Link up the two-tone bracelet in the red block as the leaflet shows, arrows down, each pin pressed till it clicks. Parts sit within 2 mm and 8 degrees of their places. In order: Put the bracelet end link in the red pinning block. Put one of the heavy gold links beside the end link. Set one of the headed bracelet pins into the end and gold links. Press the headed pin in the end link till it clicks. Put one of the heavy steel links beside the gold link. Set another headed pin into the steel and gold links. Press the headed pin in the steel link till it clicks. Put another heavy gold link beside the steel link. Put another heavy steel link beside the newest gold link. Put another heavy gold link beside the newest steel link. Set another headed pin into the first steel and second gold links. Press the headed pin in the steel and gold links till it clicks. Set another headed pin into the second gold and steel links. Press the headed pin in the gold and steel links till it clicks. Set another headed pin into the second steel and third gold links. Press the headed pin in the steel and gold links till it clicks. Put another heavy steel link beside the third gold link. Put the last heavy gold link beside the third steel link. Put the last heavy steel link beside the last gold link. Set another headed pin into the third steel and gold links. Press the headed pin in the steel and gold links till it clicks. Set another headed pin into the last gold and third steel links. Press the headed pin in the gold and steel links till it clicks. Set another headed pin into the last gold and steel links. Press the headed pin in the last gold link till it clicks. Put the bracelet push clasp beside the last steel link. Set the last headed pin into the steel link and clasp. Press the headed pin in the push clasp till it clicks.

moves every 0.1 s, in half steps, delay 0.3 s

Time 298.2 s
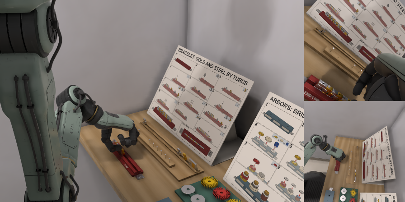C527 R474681515516598494591487538002t522541629i524572631m508552587r487549576e439652420

R563496539508498506500
R537510523505498503500
R515512510
R505506503502500499500
hold
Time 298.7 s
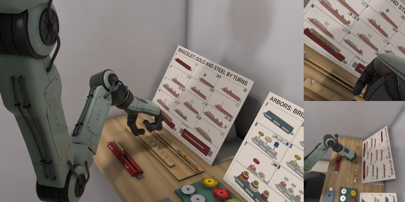C527 R494675528507600502591493540003t522541629i524572631m508553590r487549579e443650432

hold
R498516501
R496532501
R498536501
R499528498
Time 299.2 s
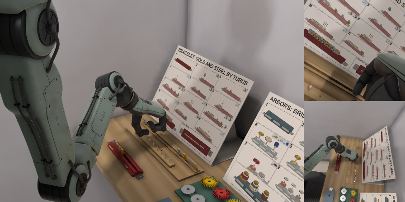C527 R496677529506600503591493540003t522541629i524572631m508553590r487549579e444650433

R500514500
R500504500
hold
hold
Rt500504500i500497500
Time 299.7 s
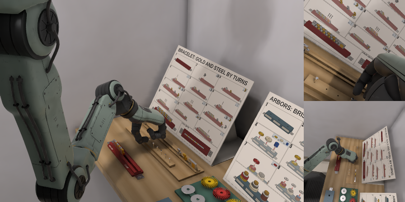C527 R495684529507600503591493540003t522541629i524572631m508553590r487549579e443651431

Rt500505500i500495500
hold
Rt500504500i501495500
Rt500503500i501495500
Rt500503500
R498486501t500504500
R496462499t500502498i500498498m500500499
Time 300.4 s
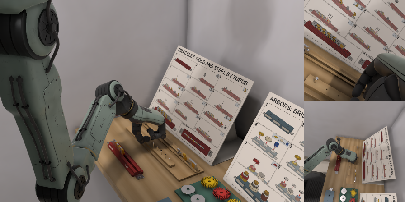C527 R495684529507600503591493540000t522546629i525567631m508553590r487549579e443651431

R475452490t500503497i500496497m500500496r500500497
R438462480t501503497i501495497
R413474470500502500500m500500496r500500496
R406480468t501504499m500500496r500501497
R418490473498502501500
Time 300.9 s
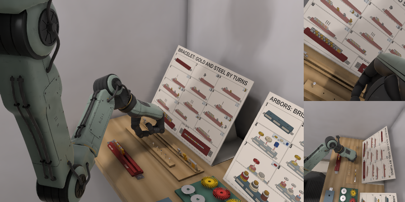C527 R493677528507600503591493540000t522547629i525564631m508553589r487549579e443651431

R438498480
R463502487
R484502494499500502500
hold
hold
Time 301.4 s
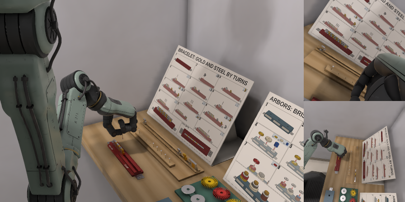C527 R471673521508600503592492539000t522547629i525563631m508553583r487550574e439651424

hold
R502512499502500501500
R501522498505500503500
R499522498
R500514500
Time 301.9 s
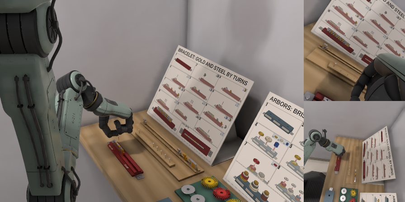C527 R469673521507600503592493539000t522547629i525564631m508553583r487550574e439652424

R500510500
R500508500
R500506500
R500504500
hold
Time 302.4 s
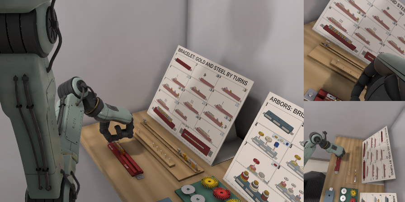C527 R469678521506600505592493539000t522548629i525563631m508553583r487550574e439652421

R500502500
hold
hold
R500502500
R500504500
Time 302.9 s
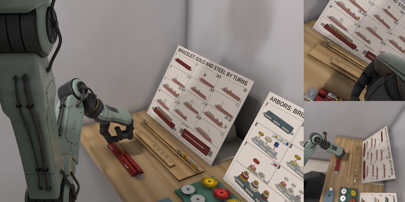C527 R469679521506600505592493539000t522548629i525563631m508553583r487550574e439652421

R501506498
R501508498
R500510500
R500510500
R500510500
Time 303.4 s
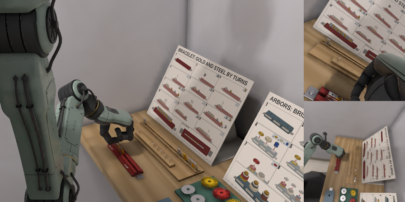C527 R470680520506600505592493539000t522548629i525563631m508553583r487550574e439652420

hold
hold
hold
Rt500503499i500497499r500500499
R500500500t500501500i500499500
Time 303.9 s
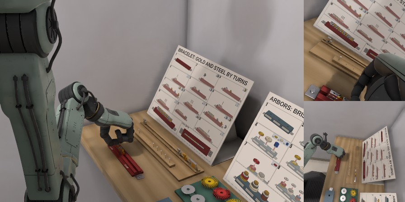C527 R470681521506600505592493539000t522548629i525563631m508553583r487550574e439652420

Rt500499500i500501500r500500501
Rr500500501
Rt500498500i500502500
Rt500498500i500502500
Rt500495500i499506500m500500503r500499502
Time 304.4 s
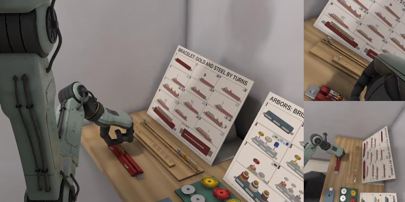C527 R470681521506600505592493539000t522547629i525564631m508553583r487550574e439652420

Rt500494500i499507500m500500505r500499504
Rt500496500m499500505r500499504
Rm499500504r500500503
R500498500
R500492500498500499500
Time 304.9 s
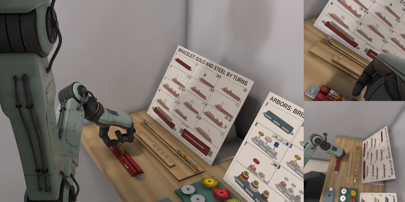C527 R470681521506600505592493539001t522541629i525571631m508553586r487549577e439652420

R502488501496500499500
R510490507
R518496512
R515502510499500498500
R508506506
